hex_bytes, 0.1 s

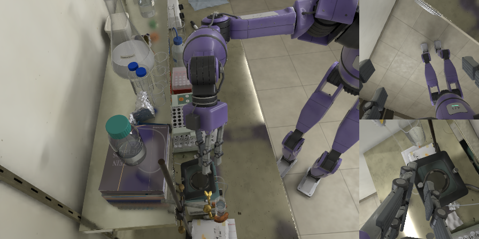R 4 646 309, -2 82 -57, -78 34 52, 20. L 398 484 295, 0 100 0, -74 0 67, 128. Camera 1787, -9 82 57, 99 11 0

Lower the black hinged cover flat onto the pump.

8048067FB800800800D7B800800800800800800000
